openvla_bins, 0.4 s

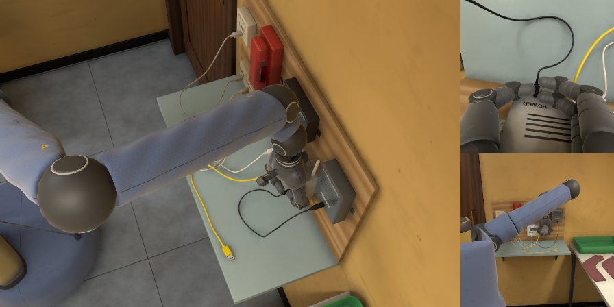R 148 96 1312, 9 49 87, -48 -74 47, 4, tips 0 -15 159, 15 11 160, -15 11 161. Base. Camera 1238, 0 -53 -85

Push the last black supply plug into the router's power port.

126 129 128 128 128 128 20 128 126 128 128 131 128 128 131 128 128 128 128
